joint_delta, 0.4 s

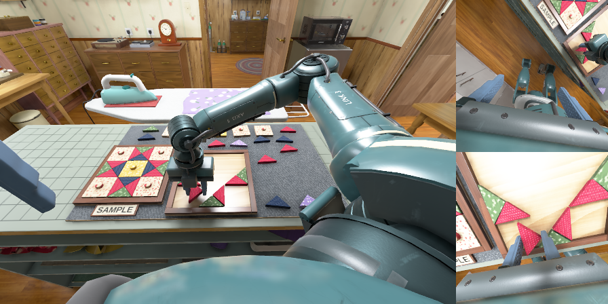R joints 96 40 -108 118 -92 75 112, 383 -136 49, 0 0 -100, -57 -82 -1, 36. L joints 146 37 -101 120 -40 90 -101, 269 106 332, 0 0 -100, 0 -100 0, 110. Torso joints 397. Base. Head -35 43. Camera 97 -48 470, 60 -42 -68, -58 -82 0

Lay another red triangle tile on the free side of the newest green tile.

R478496489492478484493497 E501500
